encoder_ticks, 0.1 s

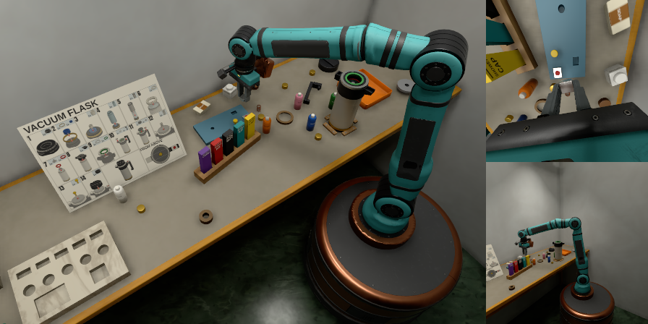R joints -37 5 102 0 73 114, 566 385 109, 0 0 -100, 97 24 0, 24. Camera -294 839 1017, 53 -28 -80, -46 -89 1
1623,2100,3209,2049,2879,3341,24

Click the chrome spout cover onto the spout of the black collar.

1637,2042,3224,2048,2924,3198,0
